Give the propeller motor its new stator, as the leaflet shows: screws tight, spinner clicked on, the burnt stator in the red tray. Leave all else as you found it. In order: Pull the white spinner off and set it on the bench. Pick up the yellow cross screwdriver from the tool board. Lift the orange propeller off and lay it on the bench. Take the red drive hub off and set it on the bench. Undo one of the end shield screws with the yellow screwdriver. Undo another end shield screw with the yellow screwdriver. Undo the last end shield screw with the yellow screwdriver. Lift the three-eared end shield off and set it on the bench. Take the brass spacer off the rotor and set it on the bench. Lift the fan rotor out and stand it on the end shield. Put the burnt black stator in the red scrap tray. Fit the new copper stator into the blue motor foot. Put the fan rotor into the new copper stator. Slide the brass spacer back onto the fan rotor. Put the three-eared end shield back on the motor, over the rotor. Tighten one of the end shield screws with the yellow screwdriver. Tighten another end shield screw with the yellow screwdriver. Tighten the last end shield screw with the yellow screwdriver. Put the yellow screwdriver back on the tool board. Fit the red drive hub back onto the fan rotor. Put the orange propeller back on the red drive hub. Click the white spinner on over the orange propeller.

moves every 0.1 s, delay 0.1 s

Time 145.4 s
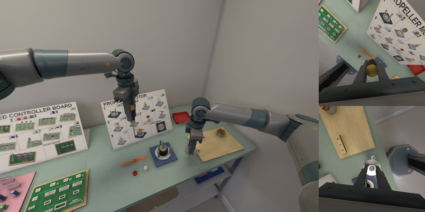C535 R543644352500600499484499401031e622580324 L468597365500600500528500596029e399524314

R500552498
R500535498
R500519498
hold
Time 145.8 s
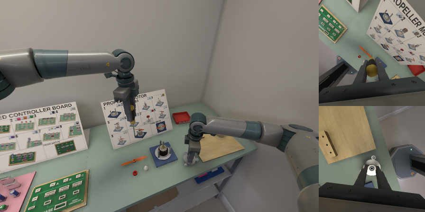C535 R544662352500600499484499401031e622588321 L468597365500600500528500596029e399524314

hold
hold
L499499499
hold
R499500499500500500515
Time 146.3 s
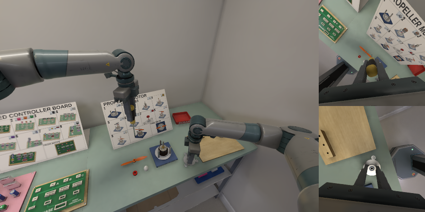C535 R544664352500600500484500401031e622589321 L468597365500600500528500596029e399524314

hold
hold
hold
R499487499e499492504
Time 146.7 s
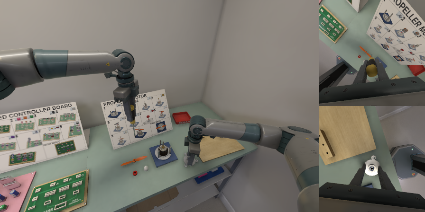C535 R543664352500600500484500401046e622590321 L468597365500600500528500596029e399524314

R499467499
R500448499
R499435499
R493431500
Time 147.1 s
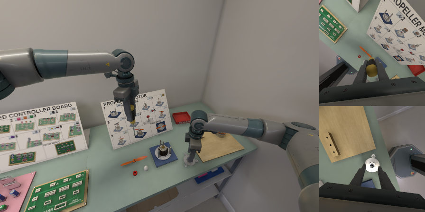C535 R543654352500600500484500401046e623585322 L468597365500600500528500596029e399524314

R483433502
R468443506
R452458510
R440473514e443491537
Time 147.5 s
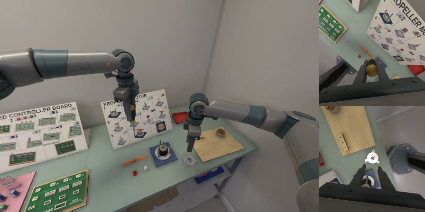C535 R537634354500600500484500401046e620577327 L467597365500600500528500596029e399524314

R433485515
R434492515500500500486
R441497512
R454500509501500500500
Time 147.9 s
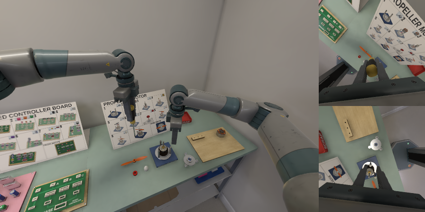C535 R518629359500600499484499401032e601575339 L468597365500600500528500596029e400524314

R467502506
R480505504
R489509502
R495510500
